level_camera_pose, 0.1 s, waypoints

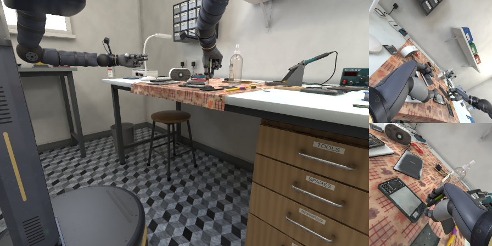R 109 40 881, 1 99 15, 43 -14 89, 16, tips 15 31 125, 24 62 126, 6 62 125, -10 40 66, -22 39 59. L -229 -49 1072, 85 0 -53, -53 0 -85, 35, tips 15 -22 124, 24 -72 125, 6 -72 125, -10 -40 66, -22 -39 59. Base. Camera 856, 0 29 96, 100 0 0
R527510470501599515543486589016t500500500i500500500m500500500r500500500l500500500 L443488518585500447447500415035t500500500i500500500m500500500r500500500l500500500 B500500500

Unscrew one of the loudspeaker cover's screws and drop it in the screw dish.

R527512470506599513570487570014t500501500i500501500m500499500l500501499 L443488518585500447447501415035t500499500l500500499
